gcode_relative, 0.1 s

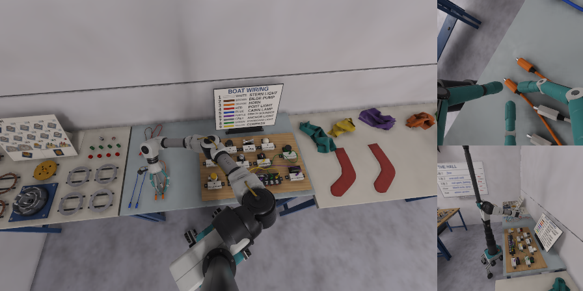R 438 94 27, -59 30 -75, 67 -34 -66, 23, tips 0 -18 200, 15 10 200, -15 9 199. Base. Camera 34 -43 1103, 38 -27 -89, -59 -81 0

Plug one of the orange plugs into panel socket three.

G91 G1 X-1.2 Y0.5 Z-6.5 A0.0 B0.0 C0.0 S23.7
